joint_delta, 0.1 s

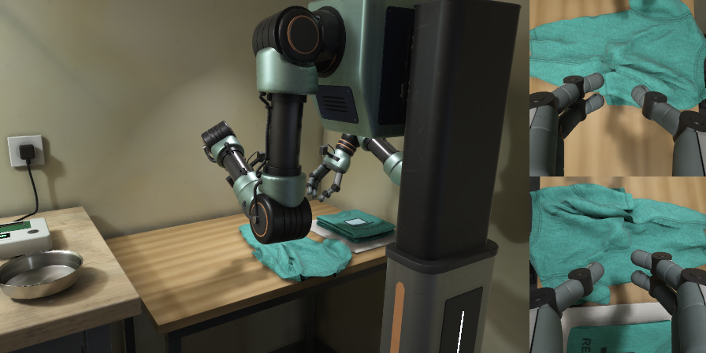R joints -5 -7 120 28 -109 6, 389 -82 167, 7 56 -83, 99 4 11, 26, tips 0 -22 145, 12 21 147, -12 21 147. L joints -7 3 123 38 -104 14, 382 116 167, 10 -56 -82, -99 -3 -10, 27, tips 0 22 146, 12 -21 147, -12 -21 147. Torso joints 786. Base. Camera -584 654 520, 84 -48 -24, -49 -87 1

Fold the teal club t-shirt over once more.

R538506471497508504501t500500500i500500500m500500500 L536501473490504497499t500501499i500500500m500500500 B500500500
